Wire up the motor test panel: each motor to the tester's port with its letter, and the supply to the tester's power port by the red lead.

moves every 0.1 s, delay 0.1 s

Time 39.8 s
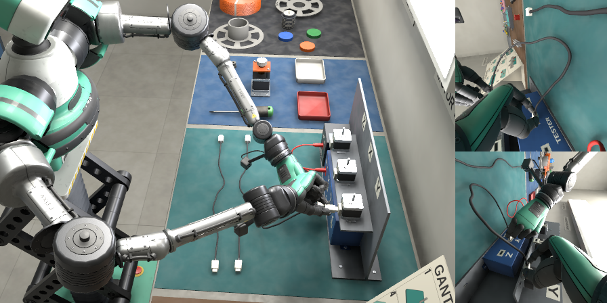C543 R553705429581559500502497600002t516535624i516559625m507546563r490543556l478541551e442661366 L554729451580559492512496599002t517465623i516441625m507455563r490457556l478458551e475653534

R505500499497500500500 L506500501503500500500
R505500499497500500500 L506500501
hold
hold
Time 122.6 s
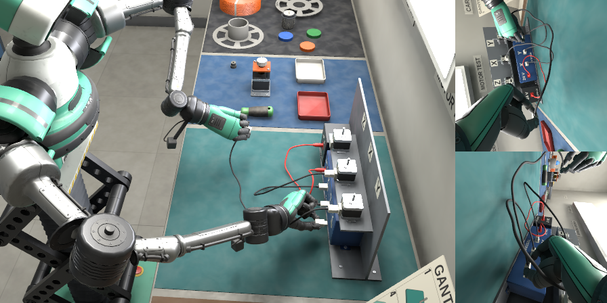C543 R551729437581559501501497600001t515536624i516561625m507545562r490543556l478542551e447666372 L510717505557559557429501570003t515466624i516442625m507455563r490457556l478458551e464645569

L518490487499520500500e485503521
L519491488499520500500t506466483i507532483e487500517
L521491489499520500500e490494511
L522491488499520500500
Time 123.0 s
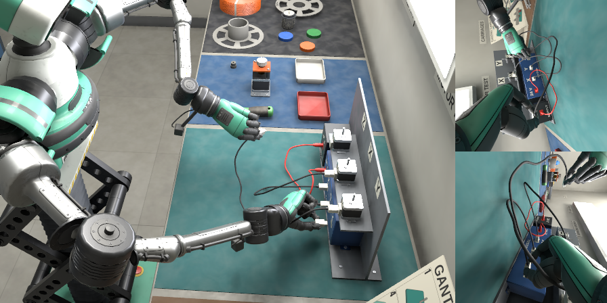C543 R551729437581559501501497600001t515536624i516561625m507545562r490543556l478542551e447666372 L518713499571560537452502588003t515466624i516442625m507455563r490457556l478458551e459644577

L523492487499520500500
L524493488500521500500
L526492488500521500500
L528493488499520500500
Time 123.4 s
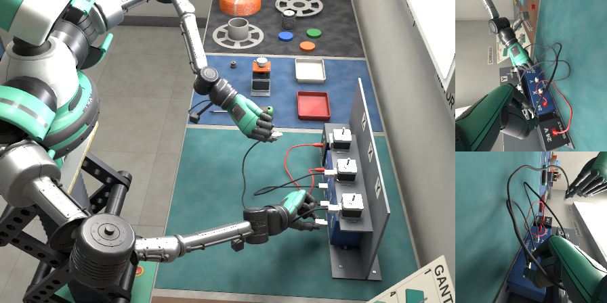C543 R551728437581559501501497600001t515536624i516561625m507545562r490543556l478542551e447666372 L528709493579560515479502598003t516466624i516442625m507455563r490457556l478458551e457641579

L532494487499519500500
L536495486499517500500
L536496487499511500500
L532498490
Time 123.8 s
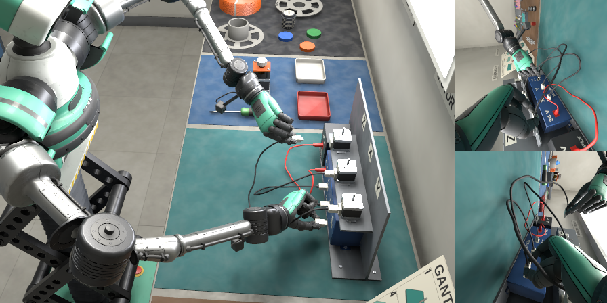C543 R551728437581559501501497600001t515536624i516561625m507545562r490543556l478542551e447666372 L542707487580559494506503600003t516466624i516442625m507455563r490457556l478458551e460639573

L525499493
L518500497
L509500499
hold
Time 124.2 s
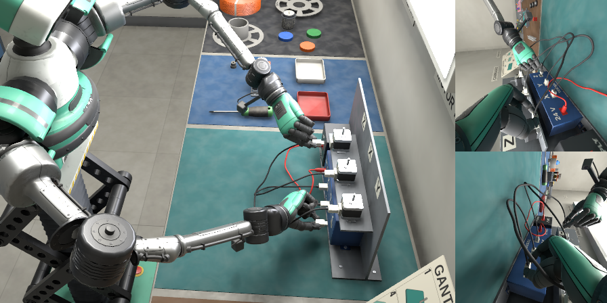C543 R551728437581559501501497600001t515536624i516561625m507545562r490543556l478542551e447666372 L553707484580560490510504599003t516466624i516442625m507455563r490457556l478458551e465639566

hold
hold
R502499499 L502499500500502500500
R505499499500500501500 L505499500501503501500
R506500500 L506499500
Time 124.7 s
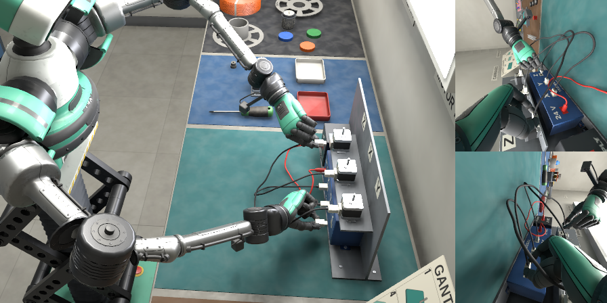C543 R552728437581559501501497600001t515536624i516561625m507545562r490543556l478542551e448666373 L554707483579560489511504599003t516466624i516442625m507455563r490457556l478458551e466639564

R505500499 L505499499
R503500499 L503500499
R502499500 L502500500
R502499500 L502500500
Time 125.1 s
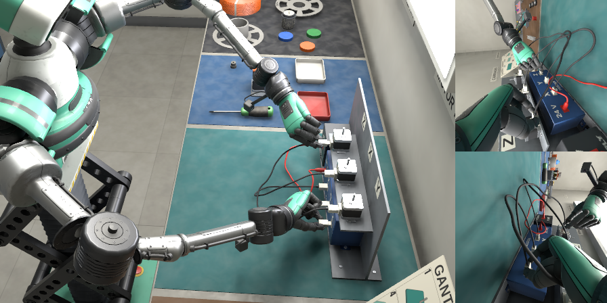C543 R553728436580559501501497600001t515537624i516561625m507545562r490543556l478542551e448667373 L556707483579560488512503599003t516466624i516442625m507455563r490457556l478458551e467638563

R504500500499500500500 L503500500
R505500499498500500500 L505500500501500500500
R506500499497500500500 L506500501503500500500
R506500498 L506500501
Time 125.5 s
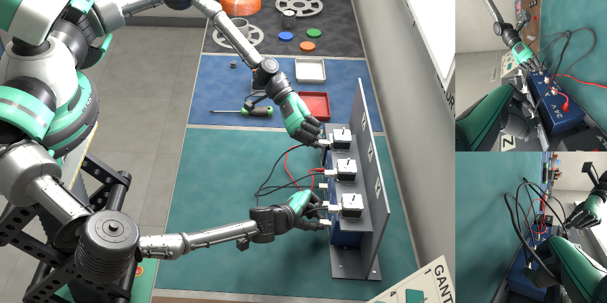C543 R554728437580559501501498600001t516536624i516561625m507545562r490543556l478542551e449666374 L556707483579561489512503599003t517466623i516442625m507455563r490457556l478458551e467638562

R505500498 Lt503467484i507533482
hold
hold
R502501499504501499500t502528488i505473488 L502500501499500499500t502474489i506527487
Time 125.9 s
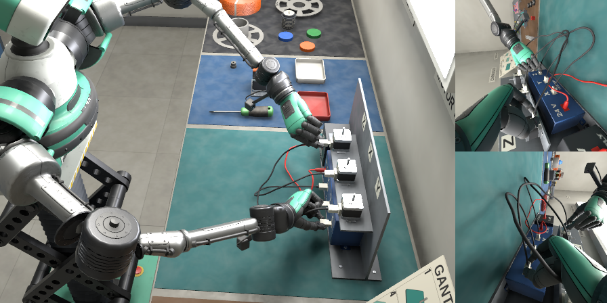C543 R554728436580560500500499600001t516537624i516561625m507545562r490543556l478542551e450665375 L557706483579561490513501599002t517466623i516442625m507455563r490457556l478458551e468637561

R500500499508502498500t501522492i504479492 L500500501498501499500t501480493i504522491
R500501499507502498500t501518494i503482494 L500501500498501498500t500484495i503518493
R500500500502501496500t500515495i501485495 L500501500499501496500t500486496i503515495
R500501501500500491500t500513496i501486496 L500501500499501491500t500488496i502512496
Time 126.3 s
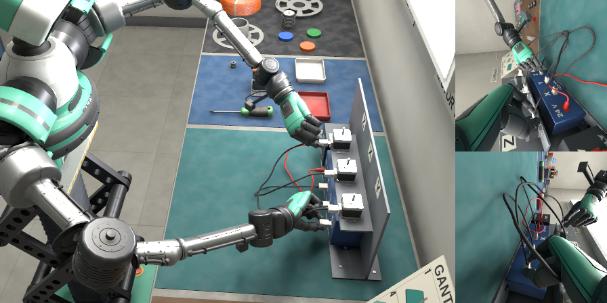C543 R554728436582558503502492600002t516536624i516561625m507545562r490543556l478542551e446671373 L556706483580559488514503599004t517467624i516442625m507455563r490457556l478458551e467640564

R501502500499500487500t500512496i501488496 L499502500499500486500t500489497i502510497
R501503499499500485500t500511497i502489497 L499503500499500484500t499490497
R501502499499500486500t500510497i502490497 L500503500499500483500t499491498i501509497
R501501498499500490500 L500503501498500483500t499492498
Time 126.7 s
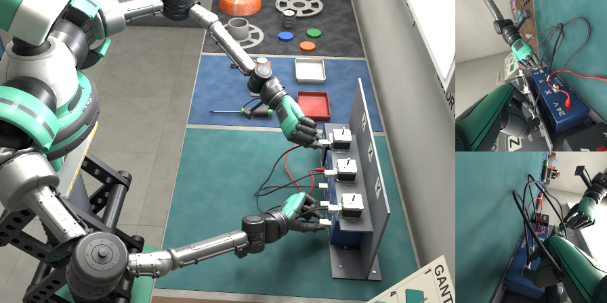C543 R554728437589545503501492600003t516536624i515561626m507545562r490543556l478542551e442681373 L556707483588546487514501599004t517467624i516441626m507455563r490457556l478458551e464652569

Rt500509497i501491497 L501503501498500483500i501508497
L501502501499500483500
Rm500500501 L501502501499500484500t499492498i501507498r500500501
Ri501492498r500500501l500500501 L501501501499500489500m500500501
